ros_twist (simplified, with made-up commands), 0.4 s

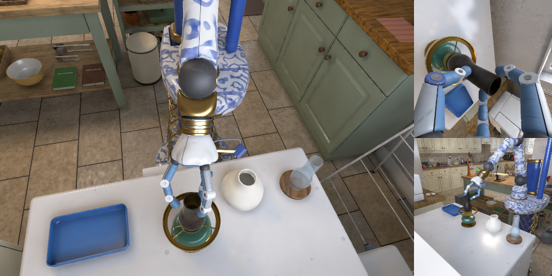R 602 -85 231, 69 -11 -71, 53 -59 60, 51, tips 0 -33 146, 30 17 147, -30 17 147. Base. Camera 767 -110 729, -54 13 -83, 15 99 6

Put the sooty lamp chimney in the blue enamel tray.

twist: {linear: {x: 0.001, y: 0.000, z: -0.003}, angular: {x: 0.00, y: 0.00, z: 0.00}}
gripper: {position: 0.038}
thumb: {thumb_x: 0.000, thumb_y: 0.012, thumb_z: 0.000}
index: {index_x: -0.010, index_y: -0.004, index_z: 0.000}
middle: {middle_x: 0.012, middle_y: -0.006, middle_z: 0.000}
cmd_vel: {linear: {x: 0.000, y: 0.000}, angular: {z: 0.000}}
